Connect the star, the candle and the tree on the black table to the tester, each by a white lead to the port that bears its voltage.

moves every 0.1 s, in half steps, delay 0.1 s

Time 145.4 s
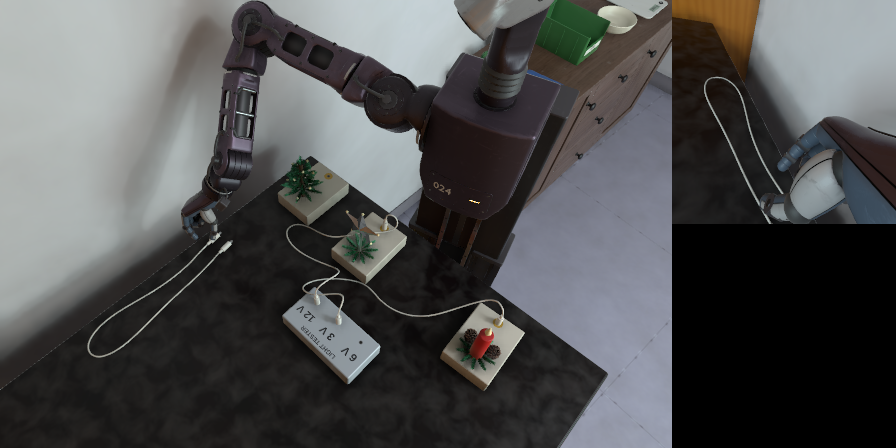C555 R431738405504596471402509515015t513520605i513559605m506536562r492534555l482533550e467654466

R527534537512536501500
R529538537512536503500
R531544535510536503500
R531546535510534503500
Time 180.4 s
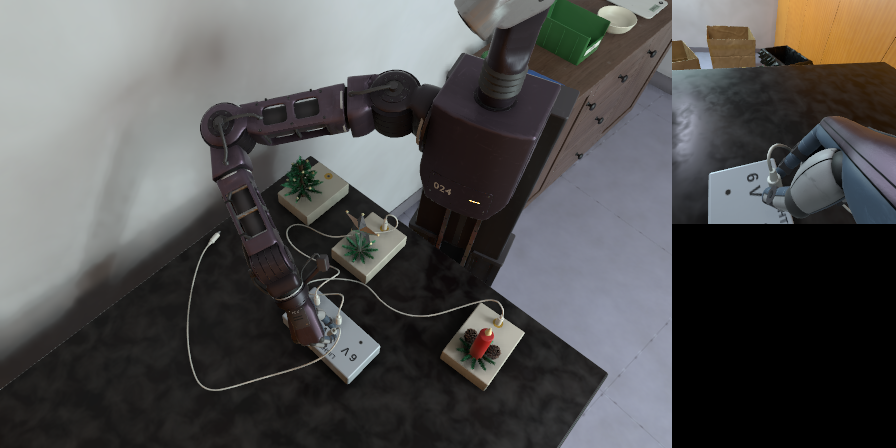C555 R504738348552584517512512401004t513526605i514546606m505537556r492535550l482534545e455677422

R533516511491504469500
R529518513490502473500
R523522510492502479500
R517524508495502486500
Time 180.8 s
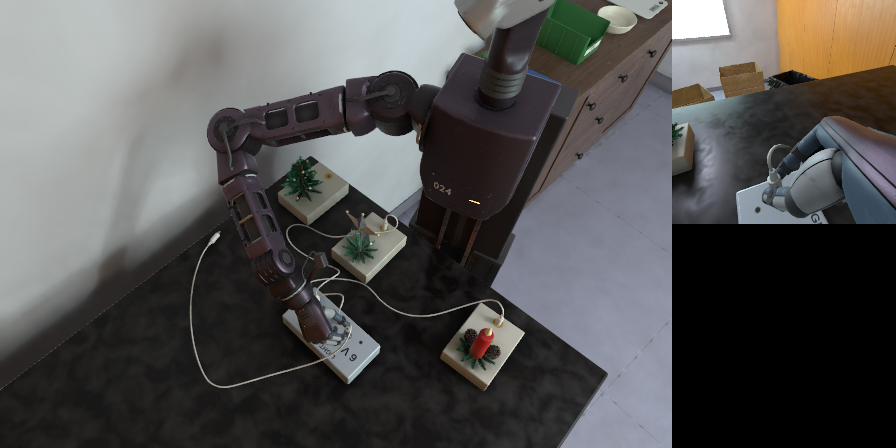C555 R510742350569571509512502401004t513526605i514546606m505537556r492535550l482534545e457684425

R510518503497502492500
hold
R504500500
hold
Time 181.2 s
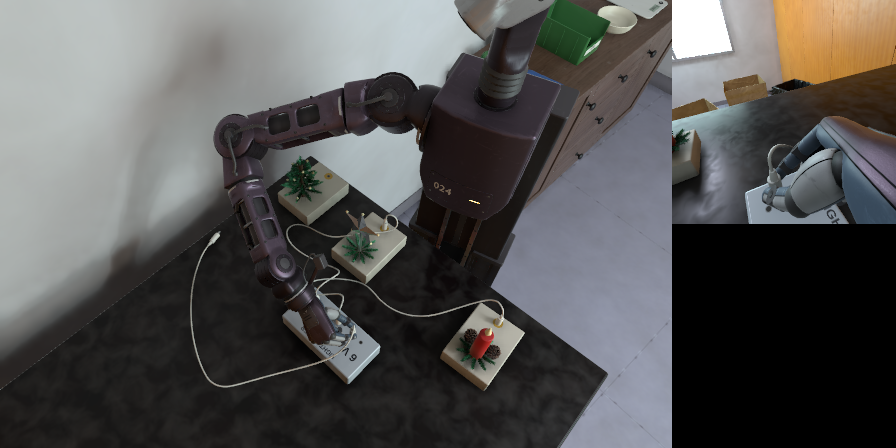C555 R512744350572569508511500401004t513526605i514546606m505537556r492535550l482534545e458687426

hold
R514514499498500498500
R524528500496500496500e509522493
R526534500496500496500
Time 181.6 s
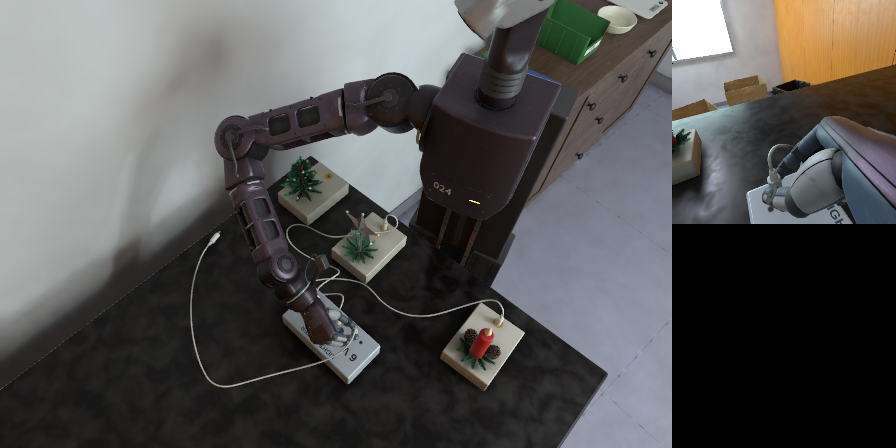C555 R514748350574567507511498401004t513526605i514546606m505537556r492535550l482534545e459689426

R518528500t500509498i501493498m500500501r500499501
R512520499498500500500
R506512499
R502508498
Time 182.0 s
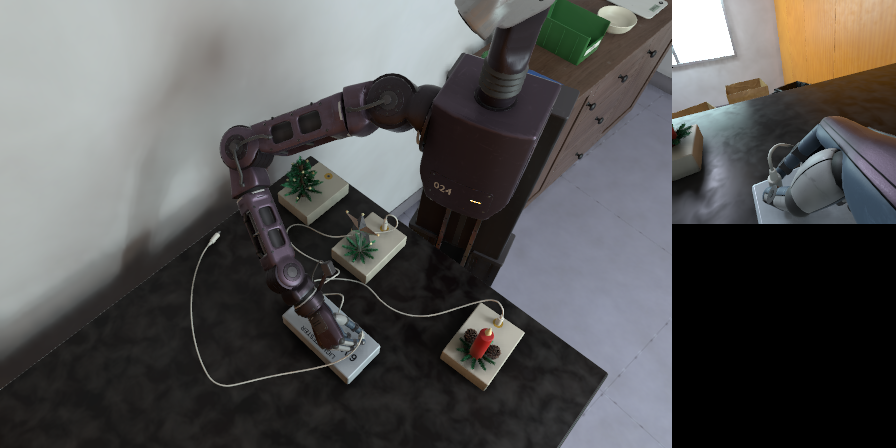C555 R516751350574567506511497401003t513526605i513547606m505537557r492534551l482534545e460692425

R502508500
hold
hold
Rt500509497
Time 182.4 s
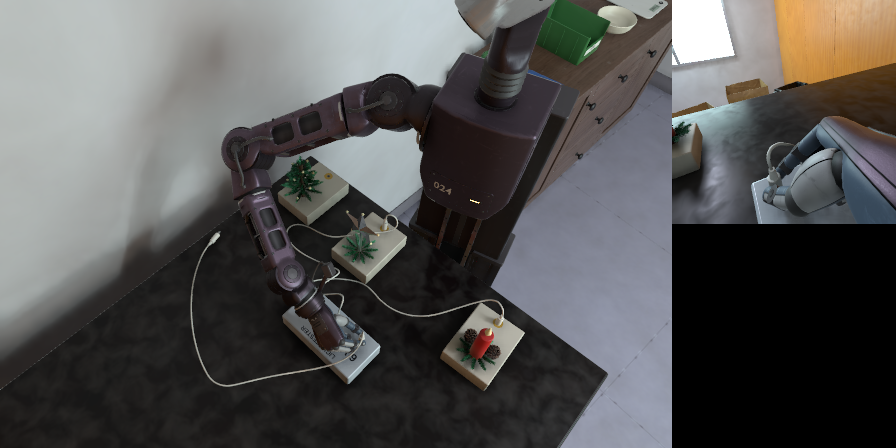C555 R516752350574567506511497401003t513526605i513547606m505537557r492534551l482534545e460693425

Rt500510497i502490497m500500499r500501499
Rt500511497i502489496m500500498
R502502500t501515495i503484494r500501498l500500499
R502504502t501520493i503479491m500500498
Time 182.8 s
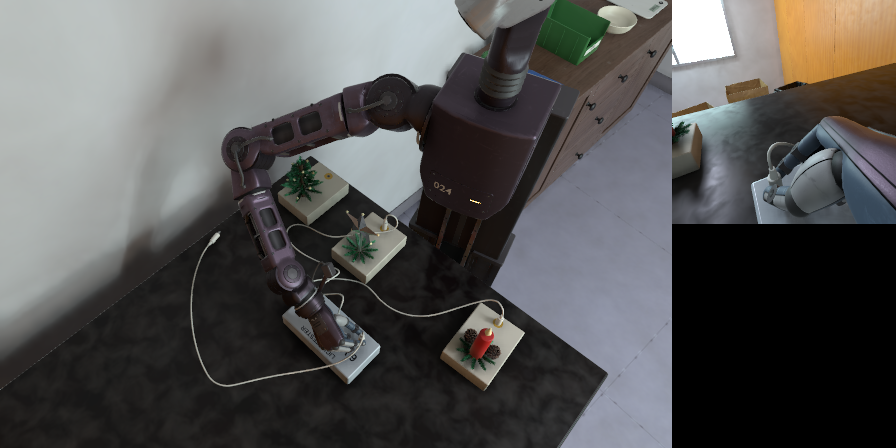C555 R516752350574567506511497401002t513527605i515546606m505537555r492535550l482534545e460693425

R502506502t501521493m500501498r500501498l500501498
R500508500
R502510500t502521493
R502510500
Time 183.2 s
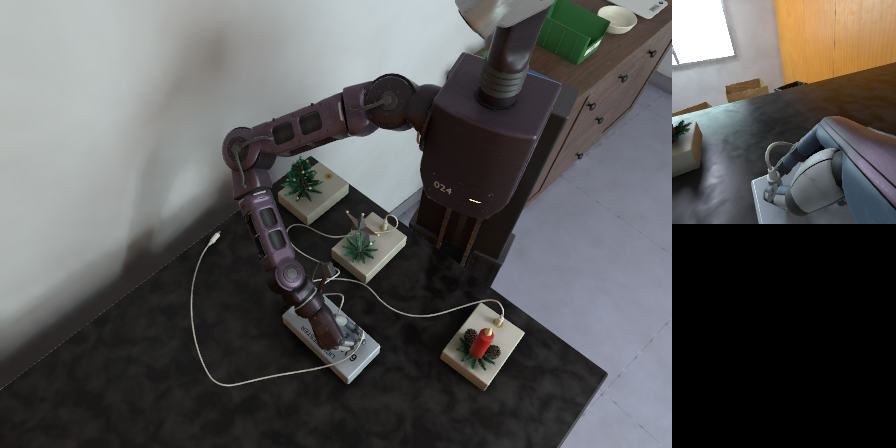C555 R516753351574567506511497401002t513528605i515546606m505538554r492536548l481535543e461694425

R502512500
R500512500
R500512500
hold
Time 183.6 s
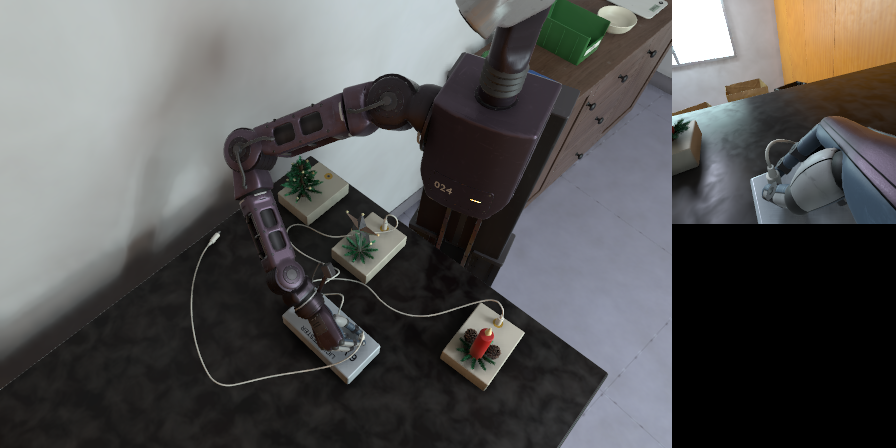C555 R516754351574567506511496401002t515528605i515546606m505538554r492536548l481535543e461694425

R502510500
hold
hold
R502504500t499510497i500489496
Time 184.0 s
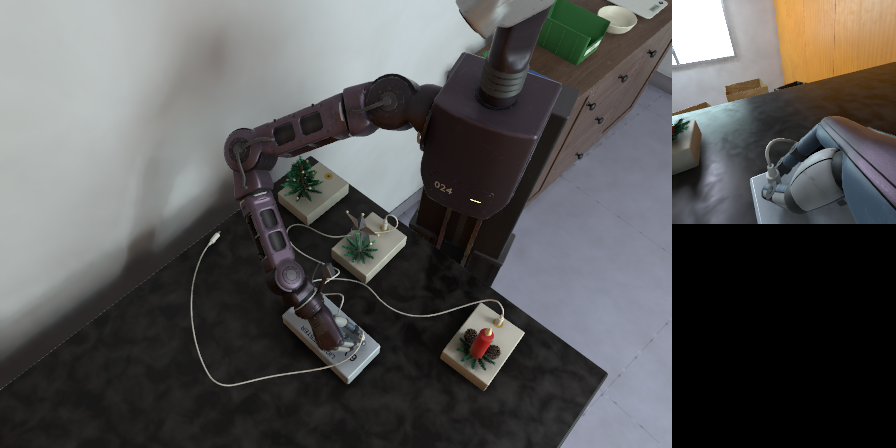C555 R516754350574567506511496401002t515528605i515547606m505538554r492536548l481535543e461695425

R502498500t499500500i500499500
R502494500t500498500i500502500
R502492500t500496500i501503500
R504488500t500492499i500510498m500499502r500500501l500500501
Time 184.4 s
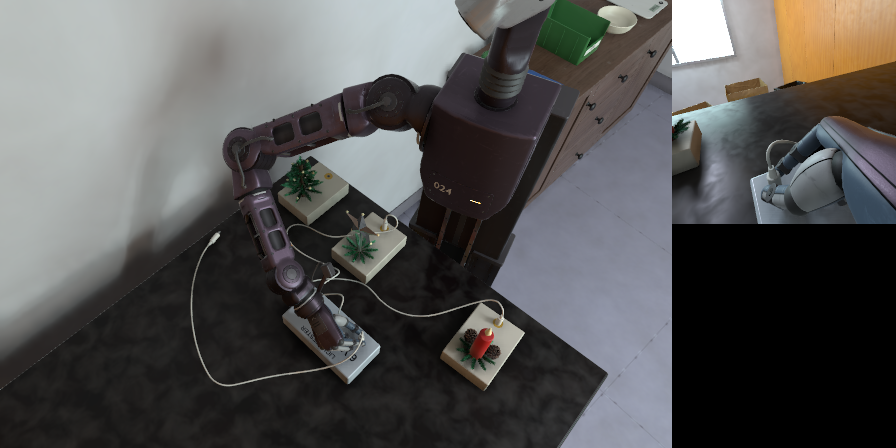C555 R516753351574567506511497401006t515525605i515548607m505538554r492536548l481535543e461694425

R504484500t499493499i499511497m500499504r500498503l501498503
R502480500t498498499i498507497m500500505r500499503l500499503
R502482500t498502500i498502500m500500505r500499505l501498504
R502488498t499504500i499499501m500500504r500499504l500499503
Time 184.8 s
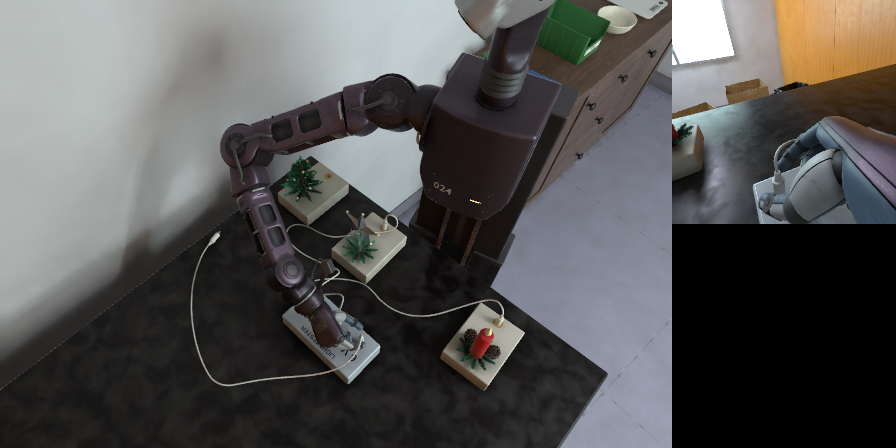C555 R516749351574567506511497401014t513521604i513557605m505537559r492535552l482533547e460691426

Rm500499503r500499504l500499503
Rm500500502r500500502
Rr500500501
Rm500500501l501500501
Rt500504500i500495500
R502502496
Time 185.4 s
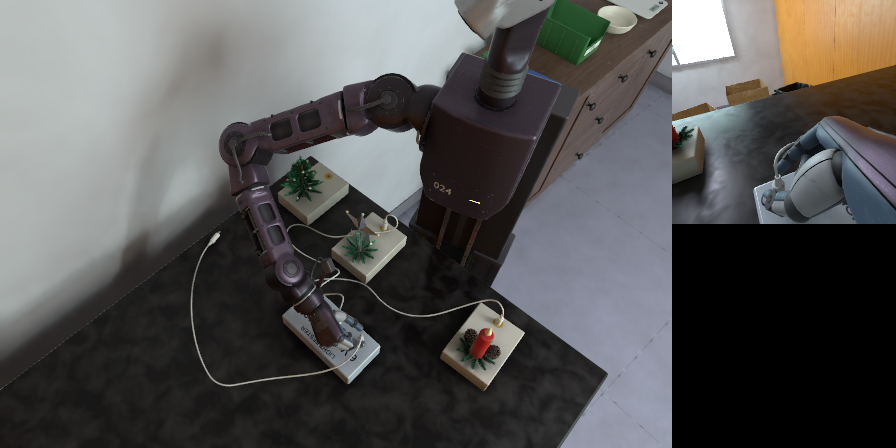C555 R516749351574567506511497401009t513524604i513555605m505537562r492534555l482533550e459691426

R501502494t500504500i500495500
R501502494t499504500i500495500
Rt499504500i500495500
Rt500504500i501495500
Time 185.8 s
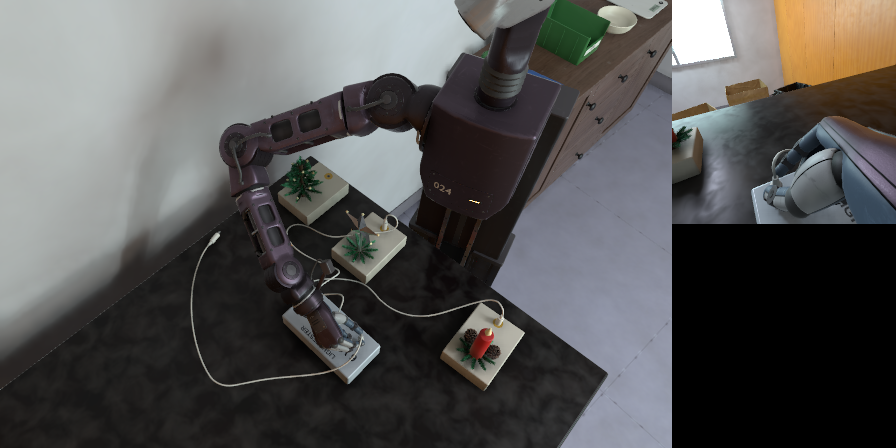C555 R515749350574567506511497401002t513528605i513549606m505537562r492534555l482533550e460691425

Rt500499500i501494500
Rt500503499i501496499
Rt500508497i501492496m500500498r500500499l500500498
Rt500511496i501493496m500500497r500500497
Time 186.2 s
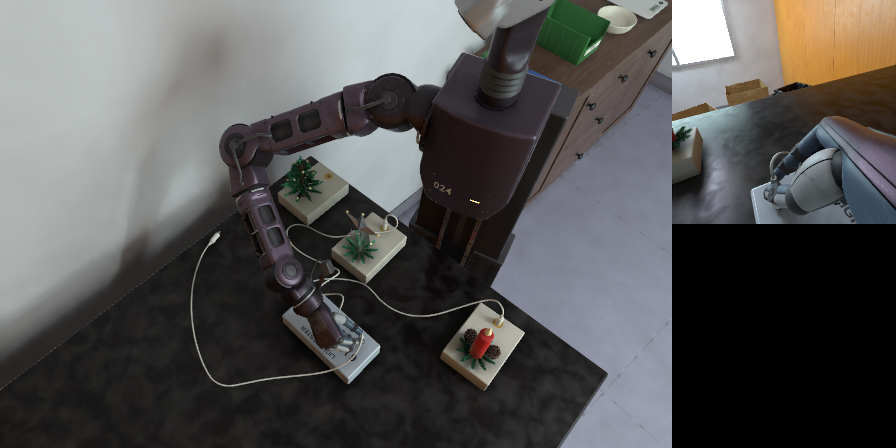C555 R515749350574567506511497401000t513529605i514545605m505537562r492534555l482533550e460691425

Rt500510497i501493497
Rt500505499i501496499m500500497l501500498
Rr500500498
Rm500500497l500501498
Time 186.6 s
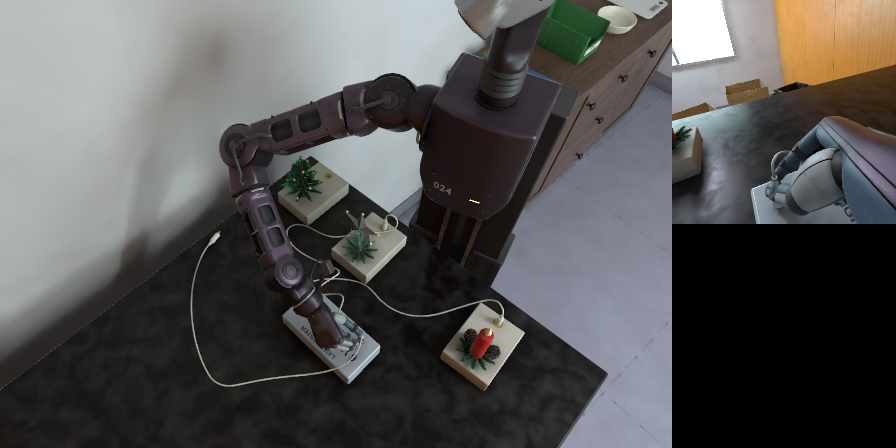C555 R515749350574567506511497401000t513530604i514546605m505537558r492534552l483533547e460691425

R504502500r500501498
R504504502m500500499
R504506502
R502508502t499506498i500494498
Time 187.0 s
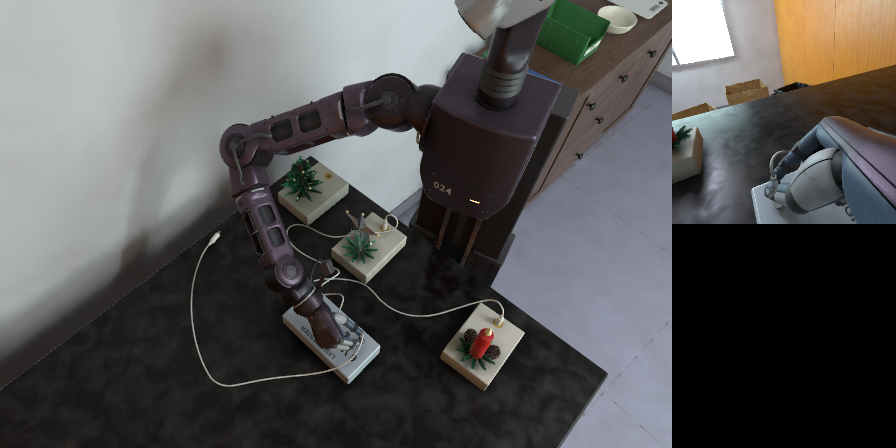C555 R515750350574567506511497401000t514531604i514546605m505537557r492535550l482534546e460692425

R504510502t499507498i501492498m500500499l500500499
R504512504t498508498i501491497r499501499l500501499
Rt498508497m500500498r499501498l500501498
R502510502t498510497i501490496
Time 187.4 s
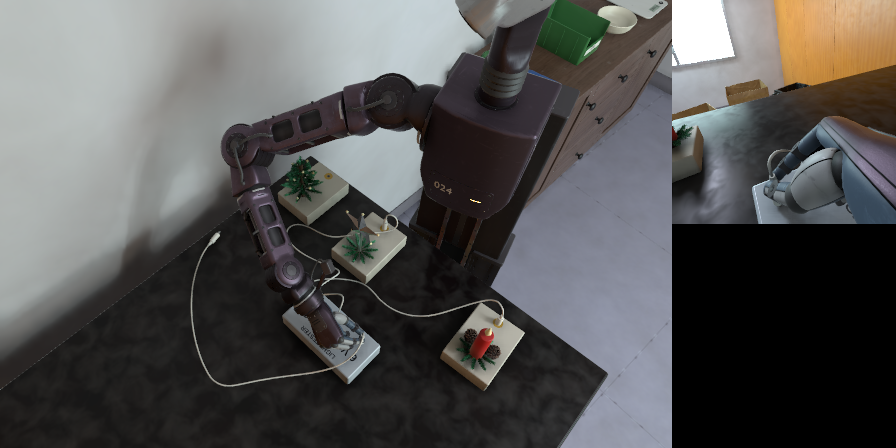C555 R516750351574567506511496401000t515530604i514545605m505537555r491536549l482535544e460692426

Rt498509497i501492497m500501498r500501498
hold
Rr500500499
Rt497508498i501494498
R502514502m500500501r500499501l500500501
R502516502
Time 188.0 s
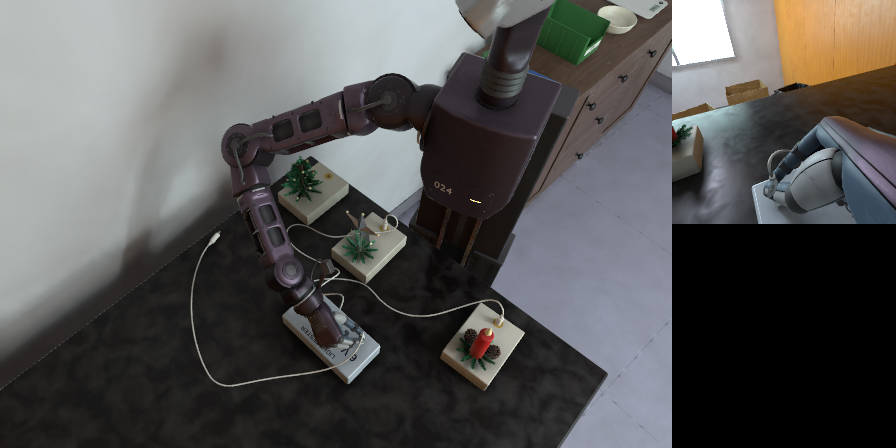C555 R515750351574567506511496401000t515530605i514546605m505538554r491536548l482535544e460692426

R502518502
R502520502t498507497i501493497m500499501r500500501
hold
hold
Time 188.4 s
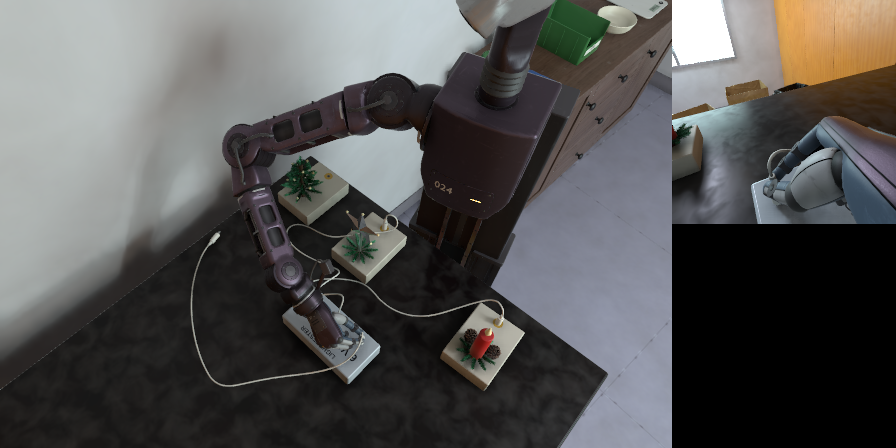C555 R515752351574567506511496401000t515531604i514546605m505537555r491535549l482535544e461693426

hold
hold
R504506502m500500501l501499501
R504504500t498507498r500500501
R502500500
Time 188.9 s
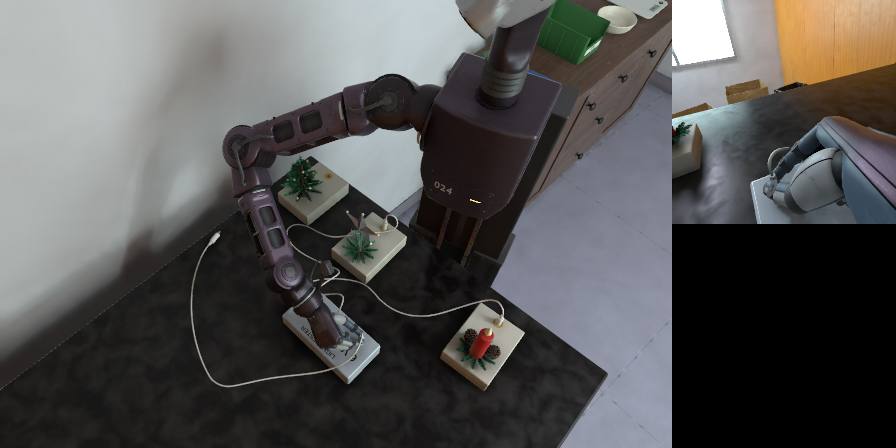C555 R515752351574567506511496401000t515531604i515546605m505537556r492535550l482534545e460693426

R502498500m500500501
R504496500
R504494500t499508498i501491497
R502494500t500509497i501490496m500500499
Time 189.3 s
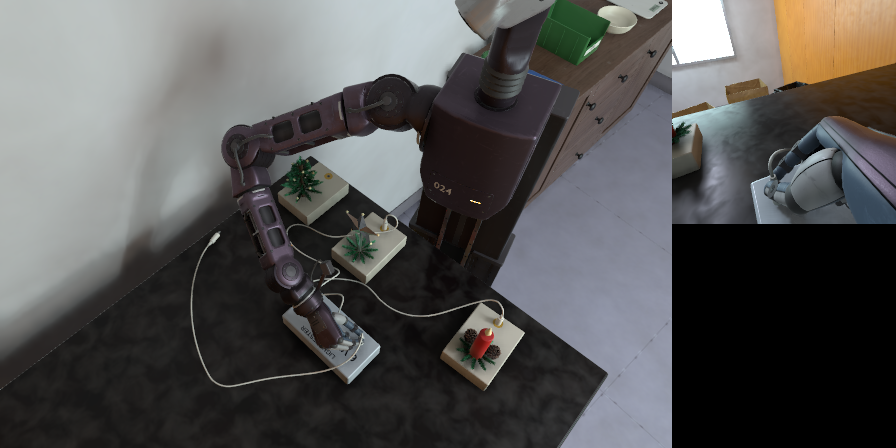C555 R515751351574567506511497401000t514531604i514546605m505537557r492535550l482534545e460692426

Rt501507498i501491497m500500498r500500498l500501499
Rt501505499i501493498
hold
hold
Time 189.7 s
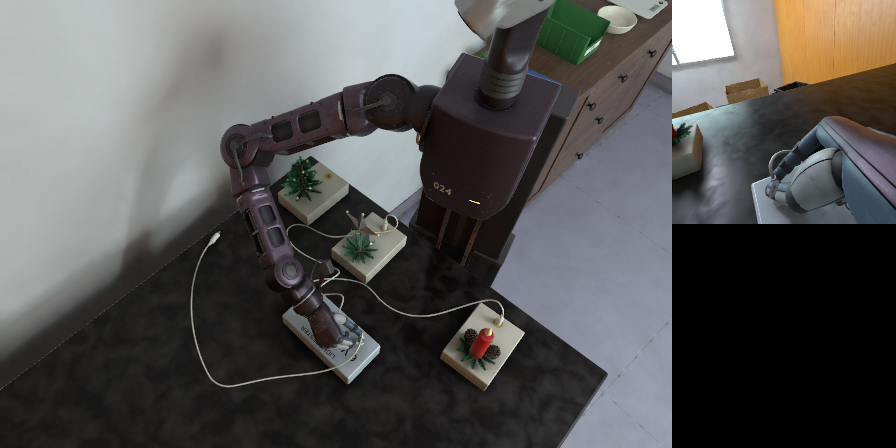C555 R515751351574567506511497401000t513531605i514546606m506537555r492535549l482535544e460692426

Rt501503499i501496499
Rt500500499i500500499
Rt500498500i500502500
Rt500496500i499504500
Rt500490500i499511500m500500502r500500502l500500501
Ri499511500m500500504l500499503
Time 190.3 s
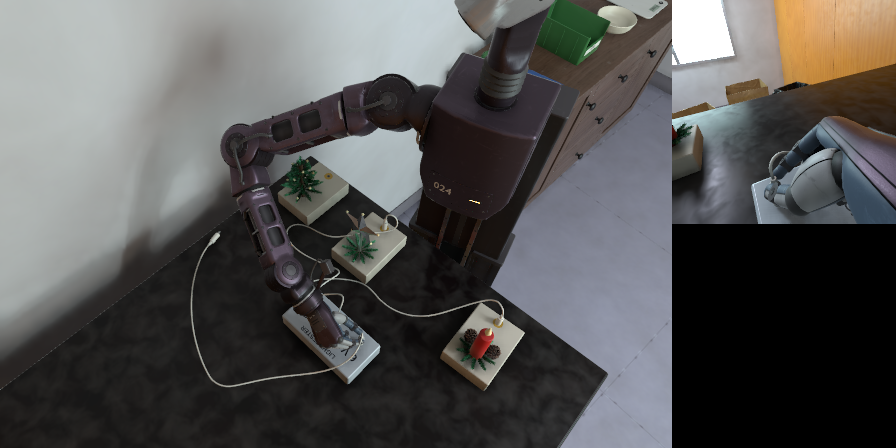C555 R515750351574567506511497401008t513524604i513553605m506537556r492535549l482535545e460692426

Rm500500504r500498503
Ri500503500m500501503r500498503l500500502
Rm500500502r500499503l500500501
Rm500500502l500500501
Rr500500502l500500501
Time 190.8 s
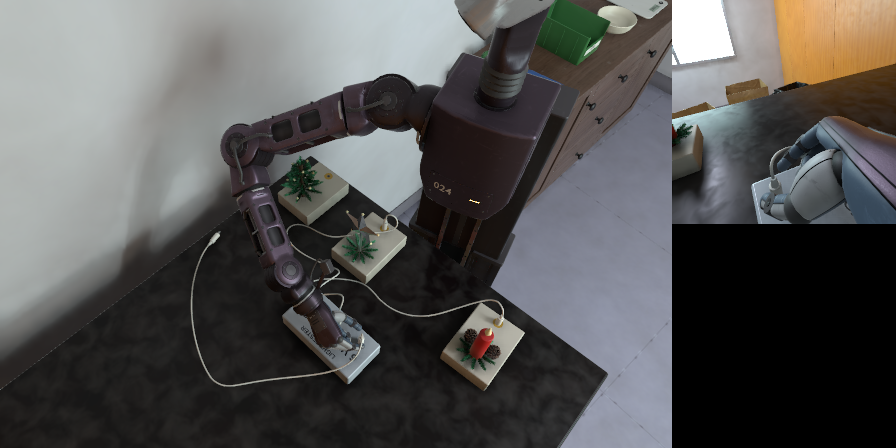C555 R515750351574567506511497401015t513520604i513558605m506537561r492533554l481534548e460692426

Rm500500502l500500501
R500492500
R492480499r500501501l501499502
R484468499
R478460496l501500501e487470507
